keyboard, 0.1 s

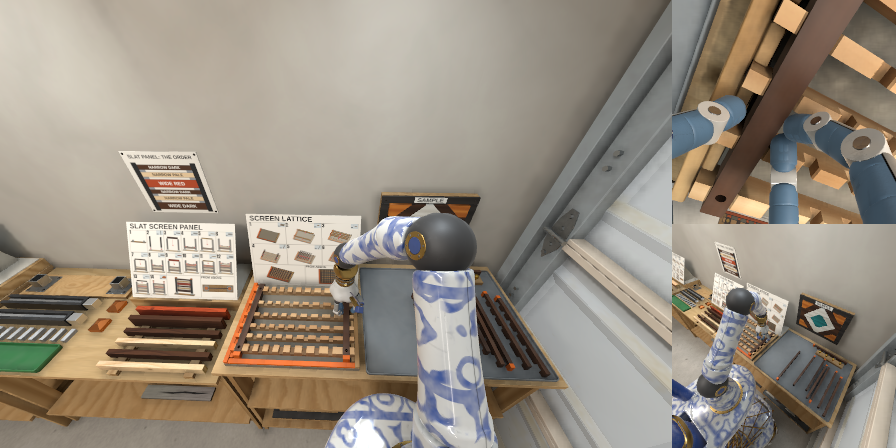R 22 696 446, -3 100 -2, -100 -3 5, 19, tips 0 -36 146, 8 4 147, -7 4 147. Base. Camera 748, 0 60 80, 100 0 0

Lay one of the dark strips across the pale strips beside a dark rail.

> a1 r2 x1
